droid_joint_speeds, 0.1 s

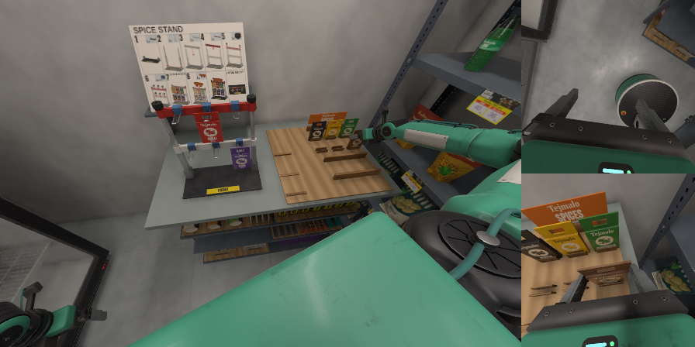R joints 78 90 -103 77 90 -19 7, 555 -798 949, 68 -21 -70, -29 -96 0, 80. L joints 62 86 -102 124 63 -59 46, 343 437 824, 0 0 -100, 0 -100 0, 110. Torso joints 699. Base. Head -26 49. Camera 123 -35 1487, 59 -28 -75, -43 -90 0

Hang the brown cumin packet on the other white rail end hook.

[0.00, 0.00, 0.00, 0.00, 0.00, 0.00, 0.00, 0.30, 0.00, 0.00, 0.00, 0.00, 0.00, 0.00, 0.00, 0.00, 0.000, 0.000, 0.000, 0.00, 0.00, 0.00]
